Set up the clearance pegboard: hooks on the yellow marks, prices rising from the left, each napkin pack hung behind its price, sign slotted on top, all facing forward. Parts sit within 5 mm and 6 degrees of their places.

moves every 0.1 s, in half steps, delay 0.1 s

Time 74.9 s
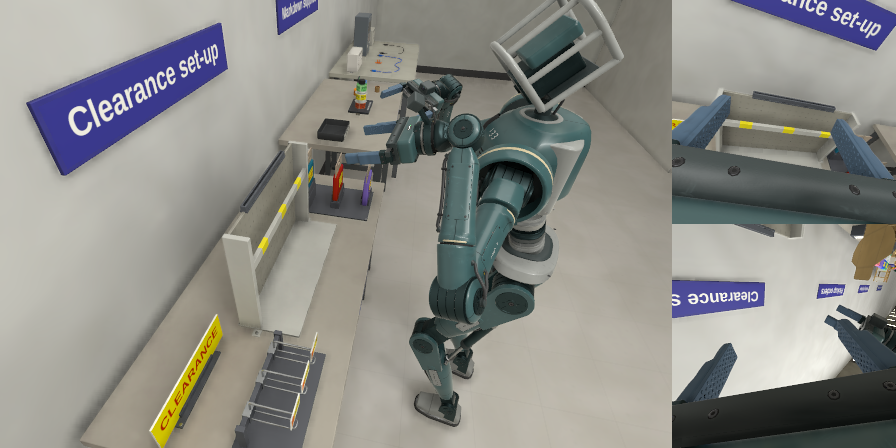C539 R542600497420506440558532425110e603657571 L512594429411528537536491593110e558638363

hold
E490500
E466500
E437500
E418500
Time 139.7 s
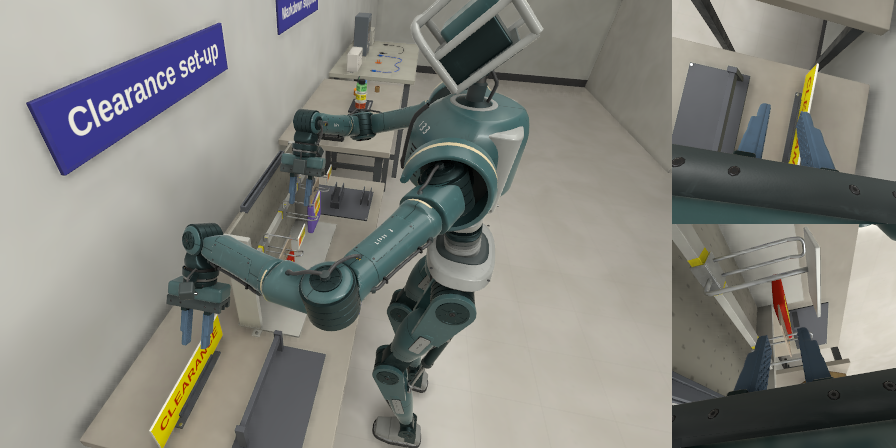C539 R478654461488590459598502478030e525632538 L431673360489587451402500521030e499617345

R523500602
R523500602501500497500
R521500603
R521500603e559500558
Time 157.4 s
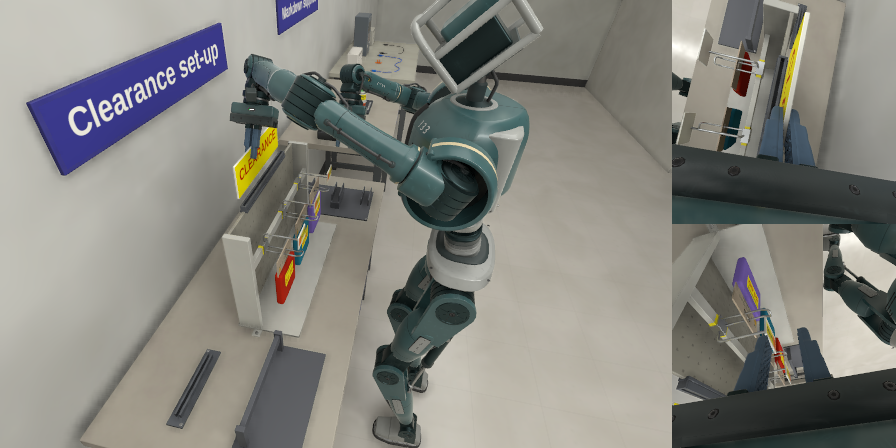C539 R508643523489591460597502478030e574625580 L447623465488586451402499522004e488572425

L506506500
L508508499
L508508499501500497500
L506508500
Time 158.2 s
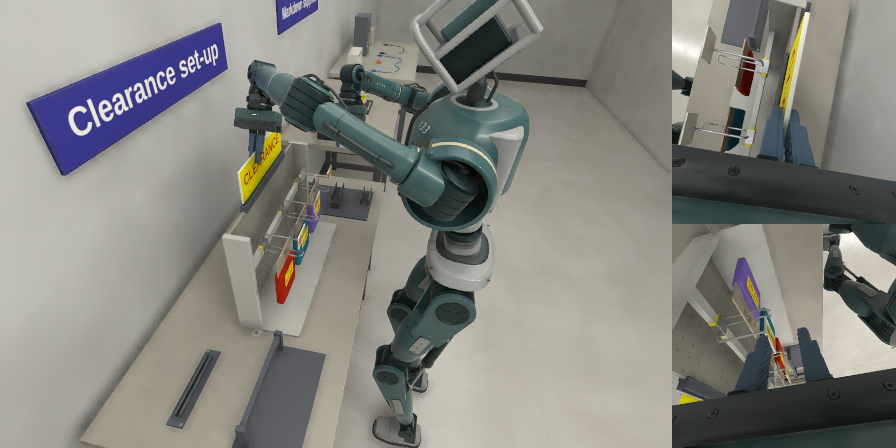C539 R508643523489591460597502478030e574625580 L450627464489587451402500522004e487572423

L500512500
L500512500
L500510500
L500510500
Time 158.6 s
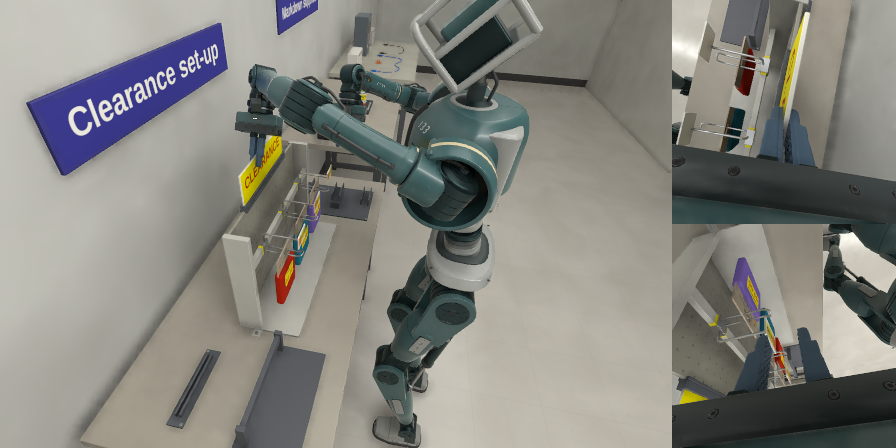C539 R508643523489591460597502478030e574625580 L450629464489587451402500522004e486573423

L500510500
L500506500
hold
hold
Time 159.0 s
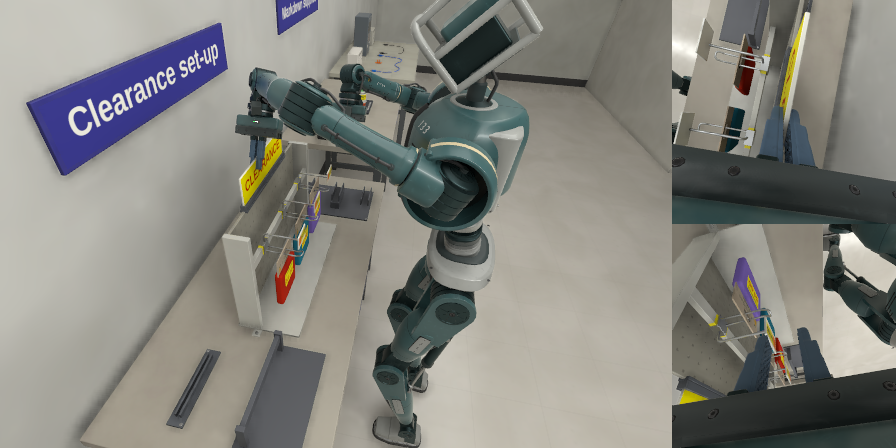C539 R508643523489591460597502478030e574625580 L450631464489587451402500522004e486574423

L500500500500500500526
hold
hold
hold
hold
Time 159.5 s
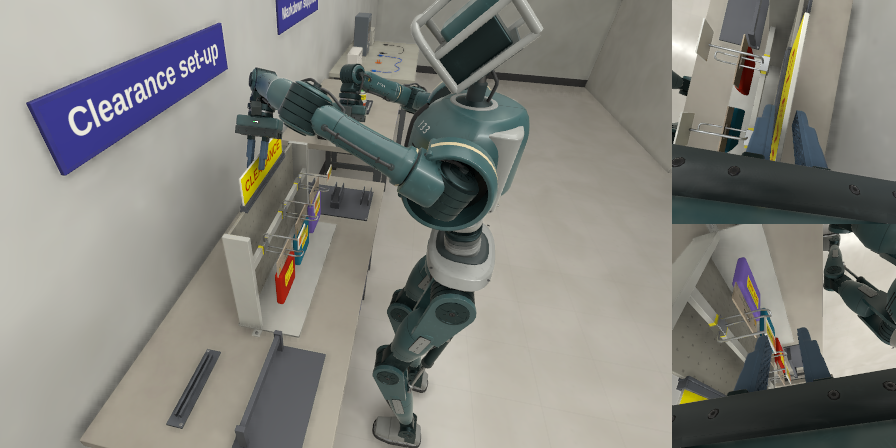C539 R508643523489591460597502478030e574625580 L450631464489587451402500522025e486574423

hold
L500498500
L501490496
L499480492
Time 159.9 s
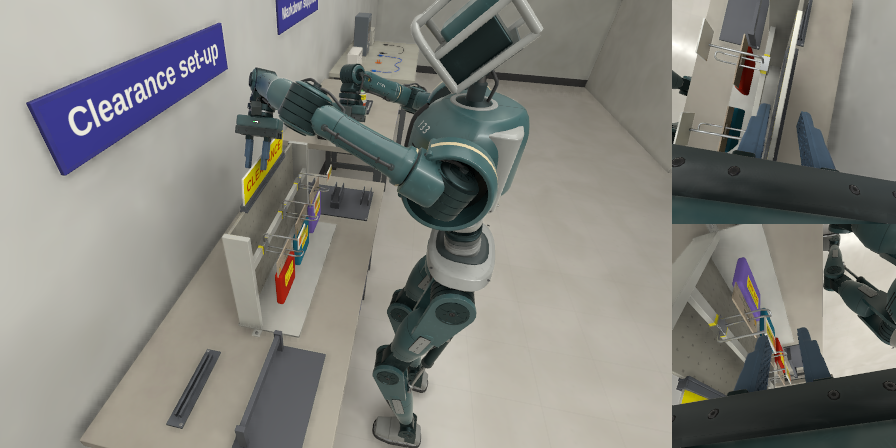C539 R508643523489591460597502478030e574625580 L450631464489587451402500522030e486574423

L497462484
L496450476e515458487
L498442467
L505444458
